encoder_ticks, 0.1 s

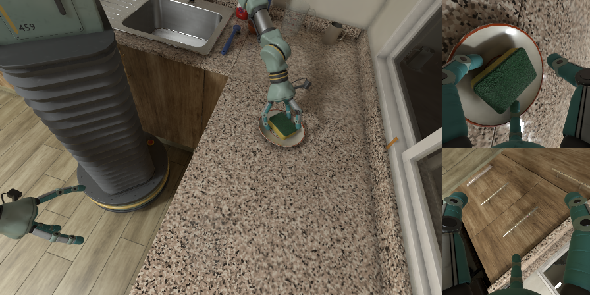R joints 47 41 -58 90 -111 71 115, 523 -118 202, 11 66 -75, 16 73 66, 142, tips 0 -82 147, 71 41 147, -71 41 146. L joints 97 82 -120 87 -109 34 10, 522 604 277, 61 6 -79, 78 8 62, 104, tips 0 58 147, 51 -32 145, -52 -33 146. Torso joints 426. Camera 828 106 845, -44 34 -83, 46 88 11
2582,2509,1391,3076,782,2856,3353,142,0,-82,147,71,41,147,-71,41,146,3149,2984,682,3037,808,2438,2160,104,0,58,147,51,-32,145,-52,-33,146,426

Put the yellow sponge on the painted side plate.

2582,2509,1391,3076,782,2856,3353,142,0,-82,147,71,41,147,-71,41,146,3153,2983,684,3035,810,2445,2153,101,0,58,147,51,-30,146,-51,-30,146,426
